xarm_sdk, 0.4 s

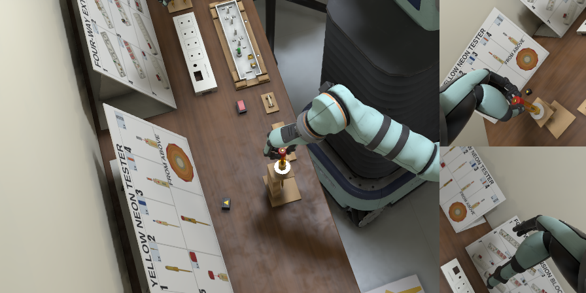R 518 -180 1167, 0 0 -100, 100 0 0, 81, tips 13 -10 103, 18 89 104, 3 90 105. L 523 174 998, 0 1 -100, -89 46 1, 9, tips 13 -29 104, 20 -51 105, 4 -50 104. Base. Camera 922 690 2380, -19 -39 -90, -82 56 -7
right.set_servo_cartesian([517.6, -179.6, 1167.5, -179.9, 0.0, 90.0])
right.set_gripper_position(850)
right.move_thumb(12.6, -10.3, 103.3)
right.move_index(17.8, 89.0, 104.3)
right.move_middle(3.4, 89.6, 105.3)
left.set_servo_cartesian([523.4, 174.3, 997.6, 179.7, 0.4, -117.2])
left.set_gripper_position(98)
left.move_thumb(13.1, -28.9, 103.7)
left.move_index(20.5, -51.1, 105.0)
left.move_middle(4.2, -50.5, 104.4)
base.move(0.0, 0.0, 0.0)

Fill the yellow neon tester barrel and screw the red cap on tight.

right.set_servo_cartesian([518.0, -179.9, 1167.3, -179.9, 0.0, 90.0])
left.set_servo_cartesian([523.8, 173.6, 996.6, 180.0, -0.2, -165.9])
left.set_gripper_position(0)
left.move_thumb(15.1, -45.6, 97.2)
left.move_index(18.3, -40.4, 101.3)
left.move_middle(4.4, -43.4, 101.3)
base.move(0.0, -0.2, 0.0)
